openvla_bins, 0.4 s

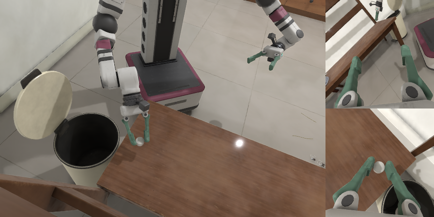R -78 104 709, 17 98 10, -95 19 -27, 28. L 465 -216 1001, -76 58 -30, -60 -43 68, 100. Camera 695, 11 -61 -79

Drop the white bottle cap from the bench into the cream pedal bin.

55 117 142 131 147 156 56 128 128 128 128 128 128 255
